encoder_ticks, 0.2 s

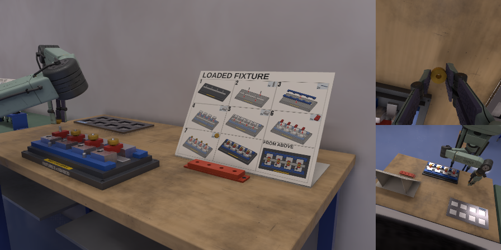R joints 48 104 -69 120 -67 99 -32, 594 104 946, 1 0 -100, 94 33 1, 28. Torso joints 597. Base. Camera 95 -1038 1164, 72 66 -22, 67 -74 -2
2590,3236,1260,3417,1283,3180,1682,28,597,0,0,2048

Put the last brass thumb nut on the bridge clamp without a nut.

2683,3241,1299,3454,1320,3194,1364,0,597,0,0,2048
